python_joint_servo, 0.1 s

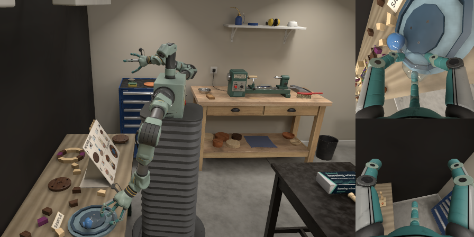R joints 95 114 -66 138 -139 57 -36, 386 -513 587, 96 -19 -19, -24 -92 -29, 142, tips 0 -82 147, 71 41 147, -71 41 147. L joints 33 90 -111 107 -24 -56 -134, 247 609 55, 62 34 -71, 11 -93 -35, 48, tips 0 32 146, 27 -16 146, -28 -17 146. Torso joints 500. Base. Camera -138 1693 1014, 6 -93 -37, -100 -8 4
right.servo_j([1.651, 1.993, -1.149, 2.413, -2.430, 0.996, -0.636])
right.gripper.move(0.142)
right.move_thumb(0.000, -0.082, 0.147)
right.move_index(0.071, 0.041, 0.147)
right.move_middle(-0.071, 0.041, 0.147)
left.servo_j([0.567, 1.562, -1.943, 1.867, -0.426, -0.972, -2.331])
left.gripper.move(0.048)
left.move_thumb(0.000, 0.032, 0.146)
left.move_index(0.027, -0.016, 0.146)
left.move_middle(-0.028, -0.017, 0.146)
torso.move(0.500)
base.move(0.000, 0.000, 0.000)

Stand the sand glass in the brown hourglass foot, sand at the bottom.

right.servo_j([1.652, 1.995, -1.150, 2.413, -2.428, 0.995, -0.636])
left.servo_j([0.593, 1.642, -1.902, 1.948, -0.395, -0.931, -2.367])
left.gripper.move(0.033)
left.move_thumb(0.000, 0.012, 0.138)
left.move_index(0.002, -0.002, 0.134)
left.move_middle(-0.003, -0.001, 0.133)
